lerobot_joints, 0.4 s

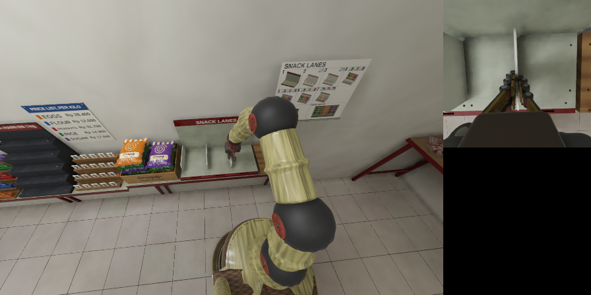R joints -7 17 38 96 -7 15 14, 615 66 938, 26 0 -97, 0 -100 0, 4. Torso joints 306. Base. Head -6 53. Camera 51 185 1790, 60 -6 -80, -10 -100 0
{"j1.pos": -7.2, "j2.pos": 17.0, "j3.pos": 37.6, "j4.pos": 95.7, "j5.pos": -6.9, "j6.pos": 14.7, "j7.pos": 13.5, "grip.pos": 3, "t1.pos": 306.5, "forward.pos": 0.0, "left.pos": 0.0, "turn_left.pos": 0.0, "pan.pos": -5.7, "tilt.pos": 52.8}

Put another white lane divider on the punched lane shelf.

{"j1.pos": -7.1, "j2.pos": 17.3, "j3.pos": 37.5, "j4.pos": 95.6, "j5.pos": -6.6, "j6.pos": 15.0, "j7.pos": 13.2, "grip.pos": 21, "t1.pos": 306.4, "forward.pos": 0.0, "left.pos": 0.0, "turn_left.pos": 0.0, "pan.pos": -5.7, "tilt.pos": 52.8}
